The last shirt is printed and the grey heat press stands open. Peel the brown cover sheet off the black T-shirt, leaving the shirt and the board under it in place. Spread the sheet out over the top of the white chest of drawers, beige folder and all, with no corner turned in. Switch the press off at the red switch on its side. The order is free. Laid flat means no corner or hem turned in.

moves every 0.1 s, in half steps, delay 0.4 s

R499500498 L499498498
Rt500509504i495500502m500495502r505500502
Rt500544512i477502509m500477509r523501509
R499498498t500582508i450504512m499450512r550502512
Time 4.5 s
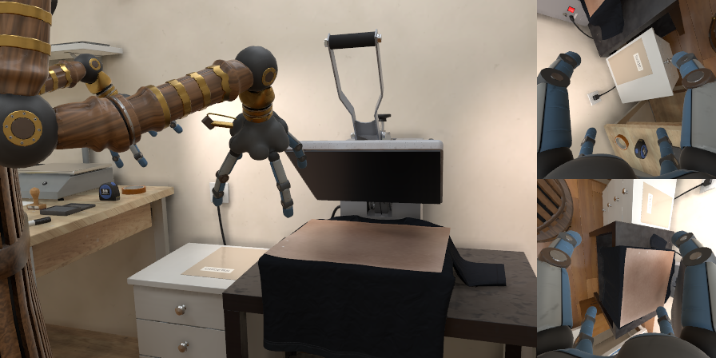C509 R495541513500583556586472542196t500390679i609500679m500609679r391500679e414503413 L406528617546583532507533406195t500610679i610500679m500390679r390500679e323486505

Rt500606486i441504509m499441509r559503509
Rt500589471i447503502m499447502r553503502
Rt500549476i469502499m500469499r531502499 L499500498
Ri491501499m500491499r509501499
Rt500505496i499500499m500499499r501500499
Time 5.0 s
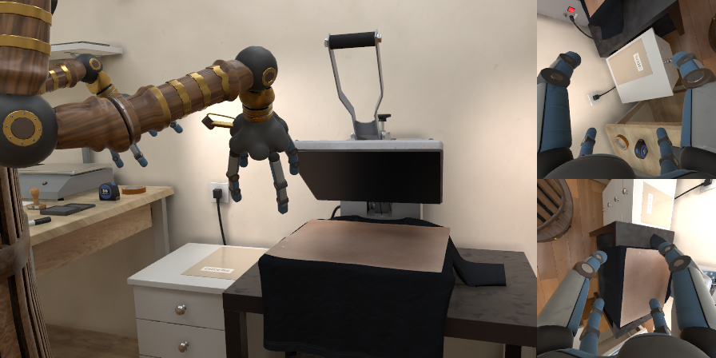C509 R495541513500583556587472542101t500456691i576503690m500576690r424501690e414503413 L406528617546583532507533406195t500610679i610500679m500390679r390500679e323486506

Rt500495503i494498490m500494490r506498490
Rt500488508i491496470m501491469r509497469
Rt500484511i498496449m501498449r502497449
Rt500481512i506497456m501501457r494498456
Ri505498476m500500473r495499476
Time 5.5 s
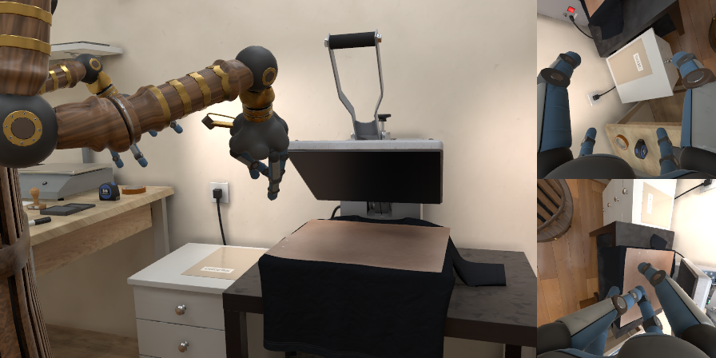C509 R495541513499583556587472542000t500525663i537505690m499537690r463504690e414503413 L406528617546583532507533406195t500610679i610500679m500390679r390500679e323486505

Rt500492504i506499496m500504490r494500496
Ri503500497m500504496r497500497
Ri503500497m500502497 Lt500499500i499500500m500501500r501500500
R509498495 L511498502497498499500t500495500i495500500m500505500r505500500
R525496492501500497500 L531500511494496496500i495500500m500505500r505500500
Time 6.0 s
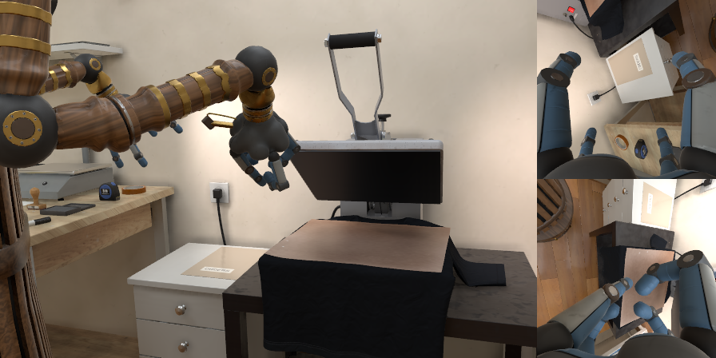C509 R495541513500583556587472542010t500502678i531500635m500531637r469500634e414503413 L406528617546583532507533406195t500610679i610500679m500390679r390500679e323486505

R544492485501498496500r499500500 L558502522489494493500t500496500i495500500m500505500r505500500
R563490481502496493500 L583502533484492491500t500497500i495500500m500505500r505500500
R573490477501496491500 L598500539482490489500t500497500i495500500m500505500r505500500
R574490477501498491500 L600500538480490490500t500497500i496500500m500504500r504500500
R574488475502498493500 L597500537480490490500t500497500i496500500m500504500r504500500
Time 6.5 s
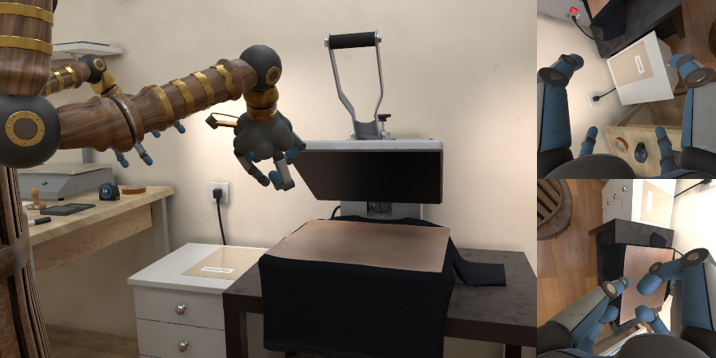C509 R498540512500583556586471542014t500500679i534500632m500534633r466500632e414503413 L411528619547583530509529405190t500605679i605500679m500395679r395500679e325488508

R573488473502498493500 L594500535482490489500t500497500i496500500m500504500r504500500
R571486474501498491500 L594500535483488489500t500497500i496500500m500504500r504500500
R571486474501498491500 L596500535482488489500t500496500i496500500m500504500r504500500
R571488474499498492500 L596500535482490489500t500496500i496500500m500504500r504500500
R574488475499498492500 L597500537482490489500t500496500i496500500m500504500r504500500
